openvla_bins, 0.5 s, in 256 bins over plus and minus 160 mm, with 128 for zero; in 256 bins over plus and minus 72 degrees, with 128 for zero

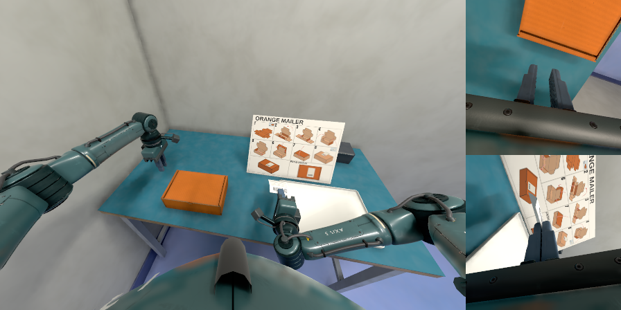R 171 137 556, 17 -44 88, 6 -89 -46, 0. L -300 48 663, 0 76 65, -5 64 -76, 19. Base. Head 0 42. Camera 630, 0 -74 -67

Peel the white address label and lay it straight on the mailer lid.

128 128 128 128 128 128 0 128 128 128 128 128 128 45 116 181 131 128 128
